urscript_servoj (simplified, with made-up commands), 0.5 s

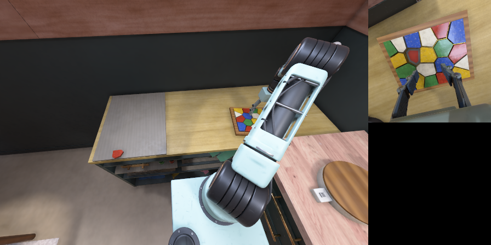R joints 42 55 1 74 -1 51 -33, 488 -402 892, 0 0 -100, 13 99 0, 70. Torso joints 414. Base. Head -6 54. Camera -7 127 1540, 58 -6 -81, -10 -100 0
servoj([0.7328, 0.9610, 0.0211, 1.2927, -0.0239, 0.8828, -0.5725])
rq_move(125)
set_torso([0.414])
set_base([0.000, 0.000, 0.0000])
set_head([-0.0995, 0.9488])

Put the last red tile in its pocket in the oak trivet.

servoj([0.5882, 0.7399, 0.0228, 1.7161, -0.0226, 0.6867, -0.4430])
set_base([0.000, 0.000, -0.0001])
set_head([-0.1006, 0.9461])
